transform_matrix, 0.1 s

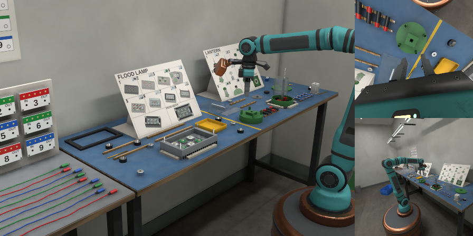R 502 63 140, 0 1 -100, -58 81 1, 36. Base. Camera -501 1696 730, 62 -70 -36, -75 -66 1
matrix: -0.813 -0.582 -0.003 0.502 -0.582 0.813 0.011 0.063 -0.004 0.011 -1.000 0.140; gripper: 0.036
base: 0.000 0.000 0.000

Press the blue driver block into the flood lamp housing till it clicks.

matrix: -0.963 -0.269 -0.003 0.518 -0.269 0.963 0.000 -0.014 0.003 0.001 -1.000 0.151
